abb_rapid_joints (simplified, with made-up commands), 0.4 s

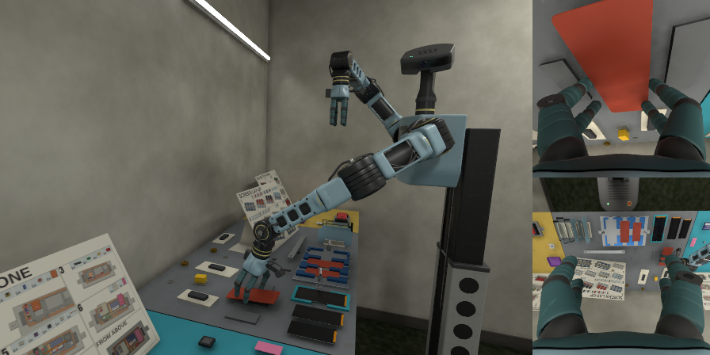R joints 139 10 -95 84 138 -99 -15, 348 30 573, 0 0 -100, 0 100 0, 112, tips 19 -66 131, 19 66 131, -19 66 131, -19 -66 131. L joints 62 46 -98 57 88 -39 -90, 568 375 34, 28 -6 -96, 23 97 0, 71, tips 18 43 131, 19 -44 131, -19 -38 131, -19 38 131. Torso joints 832. Base. Camera 264 1170 521, 30 -94 -15, -95 -31 2
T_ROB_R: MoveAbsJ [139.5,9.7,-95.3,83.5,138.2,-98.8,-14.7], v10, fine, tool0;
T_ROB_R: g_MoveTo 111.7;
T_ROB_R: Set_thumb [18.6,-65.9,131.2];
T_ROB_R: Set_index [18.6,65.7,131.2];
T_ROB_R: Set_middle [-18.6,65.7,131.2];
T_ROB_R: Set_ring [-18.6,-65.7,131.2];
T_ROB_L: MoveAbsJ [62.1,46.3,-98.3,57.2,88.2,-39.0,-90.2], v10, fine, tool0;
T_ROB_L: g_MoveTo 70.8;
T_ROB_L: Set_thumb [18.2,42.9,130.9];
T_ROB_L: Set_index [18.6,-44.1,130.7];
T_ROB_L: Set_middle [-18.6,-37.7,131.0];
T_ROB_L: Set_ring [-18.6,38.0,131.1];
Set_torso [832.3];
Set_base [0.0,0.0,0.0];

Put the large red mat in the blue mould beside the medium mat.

T_ROB_R: MoveAbsJ [139.5,9.8,-95.3,83.6,138.2,-98.8,-14.7], v10, fine, tool0;
T_ROB_L: MoveAbsJ [69.2,53.6,-102.0,78.8,76.0,-43.9,-70.6], v300, fine, tool0;
T_ROB_L: g_MoveTo 56.2;
T_ROB_L: Set_thumb [18.2,40.4,130.9];
T_ROB_L: Set_index [18.6,-39.3,130.7];
T_ROB_L: Set_middle [-18.6,-38.6,131.1];
T_ROB_L: Set_ring [-18.6,38.8,131.1];
Set_base [-0.1,0.0,0.0];
